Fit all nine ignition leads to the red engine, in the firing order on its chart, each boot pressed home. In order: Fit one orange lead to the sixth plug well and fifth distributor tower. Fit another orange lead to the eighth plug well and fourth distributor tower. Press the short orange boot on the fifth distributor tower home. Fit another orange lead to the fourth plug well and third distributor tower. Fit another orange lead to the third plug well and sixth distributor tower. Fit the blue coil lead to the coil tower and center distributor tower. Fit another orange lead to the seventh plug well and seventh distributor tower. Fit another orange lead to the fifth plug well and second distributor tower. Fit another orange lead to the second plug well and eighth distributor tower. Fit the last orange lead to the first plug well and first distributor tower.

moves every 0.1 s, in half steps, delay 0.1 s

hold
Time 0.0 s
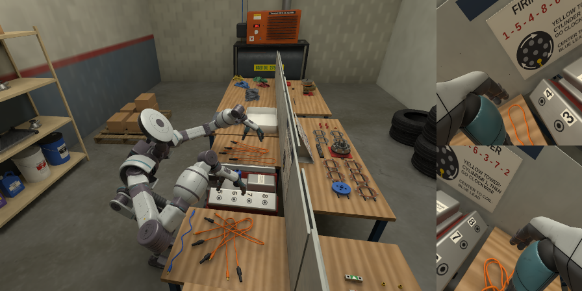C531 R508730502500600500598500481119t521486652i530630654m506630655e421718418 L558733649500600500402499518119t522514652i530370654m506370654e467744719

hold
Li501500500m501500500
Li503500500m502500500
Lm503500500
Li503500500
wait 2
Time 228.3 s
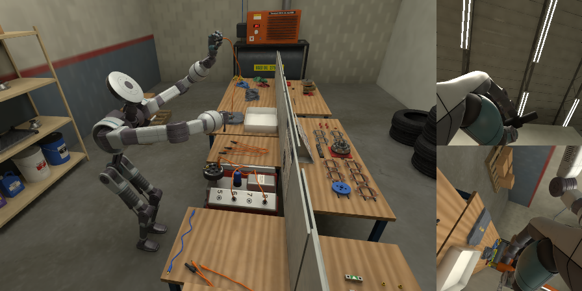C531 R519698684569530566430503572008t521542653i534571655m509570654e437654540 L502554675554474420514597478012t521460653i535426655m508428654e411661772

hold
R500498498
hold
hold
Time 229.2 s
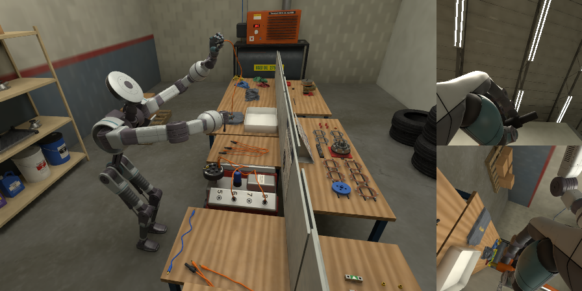C531 R518697684569530566430503572007t521543652i534571655m509570653e437654540 L505562676552481417516598488012t521460653i534426655m508428654e407657774

L552594514538510495500
L552594512538510495500
L550592510540510495500
R496502494 L550590510538510495500
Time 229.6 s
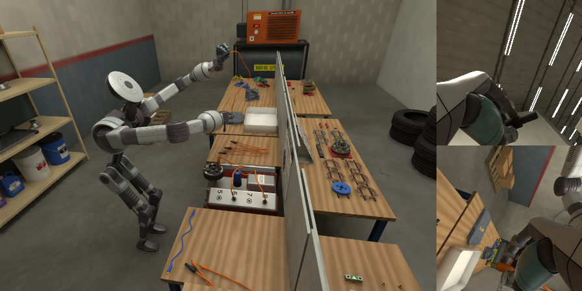C531 R519697684569530566430503572007t521543653i534571655m509570654e437654540 L516583679545502411520597512012t521460653i534426655m509428654e409653772

R483508473500502502500 L550592510536512491500e531474471
R468516447502506502500 L550592506536514489500e539478463
R453520424502508502500 L546586500533516485500e550484456
R445524412504508502500 L544586495531516481500e556488450
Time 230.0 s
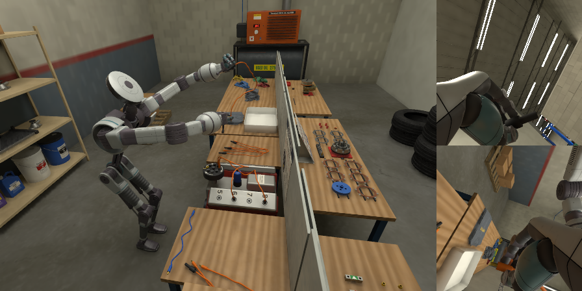C531 R514700677571531564433502574007t521543653i534571654m509570654e433654529 L525603682538522410528590534012t521460653i534426655m509428654e417650765

R443524408504508502500 L542580495527518477500
R441530408504508504500 L542578495523520477500
R443526412502508504500 L540578495523522477500
R443528412502508504500 L540578495523522477500
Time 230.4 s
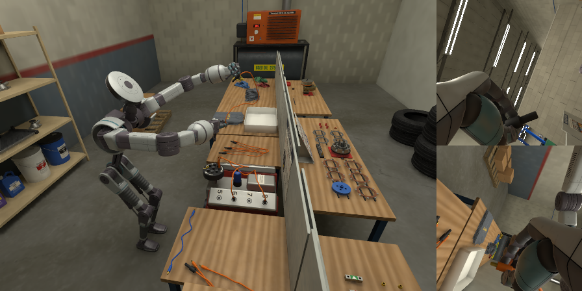C531 R502705657574531560438499578007t521543653i534571654m509570654e423659507 L534621681530533411547576544012t521460653i534426655m509428654e431649752

R443526410504508502500 L540576495521520475500
R443528408504508504500 L540576491521520475500
R443526408504508504500 L542580487523518475500
R443524410502508502500 L547586484523512477500
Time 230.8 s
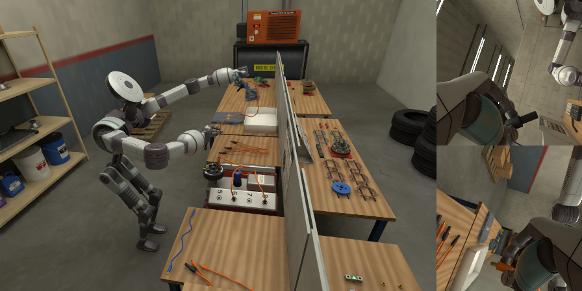C531 R490711638577531555443496582007t521543653i534571654m509570654e410665488 L542638681524542412566559546012t521460653i534426655m509428654e445651732

R443528410502508502500 L547592478517500479500
R443526412504508502500 L549592472511490480500e510522486
R441526414504508504500 L547592472505478484500e485526544
R441526412502510504500 L547588466500468486500e472528573
